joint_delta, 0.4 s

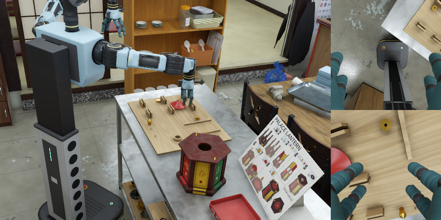R joints 84 64 -105 84 -91 69 -18, 493 -396 143, 0 0 -100, -77 -63 0, 59, tips 19 -38 131, 19 38 131, -19 38 131, -19 -38 131. L joints 118 32 -95 96 -65 97 -25, 441 92 442, 0 0 -100, 0 -100 0, 112, tips 19 66 131, 19 -66 131, -19 -66 131, -19 66 131. Torso joints 808. Base. Camera -1047 -1258 1126, 72 47 -52, 57 -82 5

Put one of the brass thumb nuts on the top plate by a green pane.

R487480502457511492541493t500501500i500498500m500498500r500502500 B500500500
